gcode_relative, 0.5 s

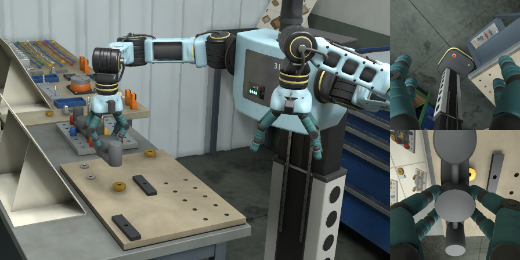R 482 -261 180, 1 0 -100, -95 30 -1, 33, tips 20 -24 130, 19 25 131, -19 28 131, -19 -28 131. L 435 316 334, 0 0 -100, 57 -82 0, 112, tips 19 66 131, 19 -66 131, -19 -66 131, -19 66 131. Base. Camera 1463 1096 831, -65 -67 -35, -73 68 5

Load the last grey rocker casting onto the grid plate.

T1 G91 G1 X-69.7 Y-98.5 Z13.4 A0.0 B0.0 C0.0 S17.8
T2 G91 G1 X0.0 Y-1.2 Z0.3
